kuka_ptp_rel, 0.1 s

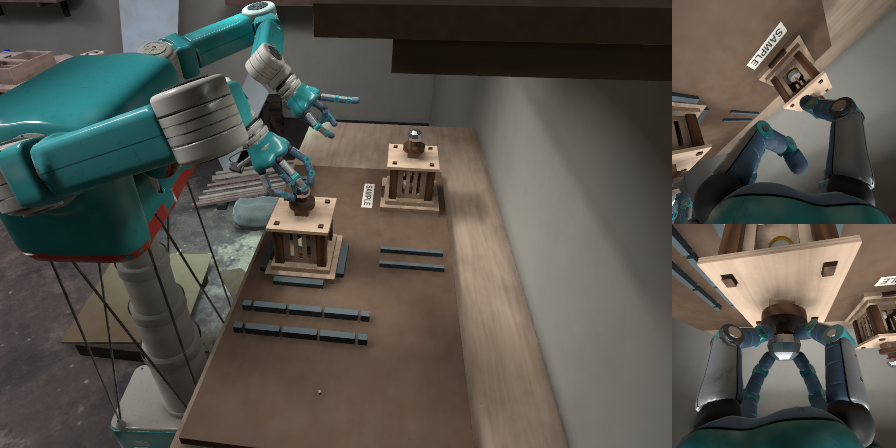R joints 108 36 -87 123 70 -91 79, 417 -68 202, 60 -12 -79, 70 56 45, 34, tips 0 -23 122, 24 0 122, 0 24 123, -24 0 122. L joints 87 66 -74 134 53 -79 -2, 471 191 217, 70 -6 -71, 9 100 1, 50, tips 0 32 123, -17 0 79, 0 -32 123, -93 0 111. Torso joints 484. Camera 519 -827 671, -3 81 -59, 100 3 -1

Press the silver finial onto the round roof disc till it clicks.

R: PTP_REL {A1 0.26, A2 0.03, A3 0.27, A4 0.18, A5 0.37, A6 -0.22, A7 0.10}
R: GRIP(44.9)
R: SET_thumb({thumb_x 0.0, thumb_y -4.5, thumb_z 0.0})
R: SET_index({index_x 5.6, index_y 0.0, index_z -0.1})
R: SET_middle({middle_x 0.0, middle_y 6.0, middle_z 0.0})
R: SET_ring({ring_x -5.8, ring_y 0.0, ring_z 0.0})
L: PTP_REL {A1 0.01, A2 0.02, A3 0.01, A4 0.14, A5 -0.03, A6 -0.07, A7 0.10}
L: GRIP(49.6)
